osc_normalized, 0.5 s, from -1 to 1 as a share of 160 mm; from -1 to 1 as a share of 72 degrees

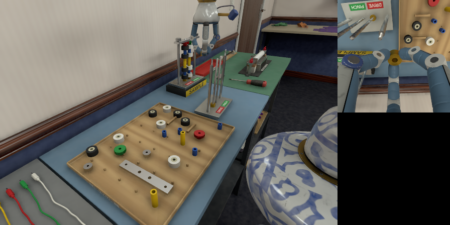R 481 -190 1049, 0 1 -100, 54 84 0, 16, tips 0 -14 146, 15 9 146, -14 8 146. Base. Camera 184 442 1220, 50 -69 -52, -82 -57 -4

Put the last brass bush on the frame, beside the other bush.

[-0.109, -0.598, -0.001, 0.005, 0.001, 0.113, 0.99, 0.000, 0.000, 0.000, 0.000, 0.000, 0.000, 0.000, 0.000, 0.000, 0.000, 0.000, 0.000]
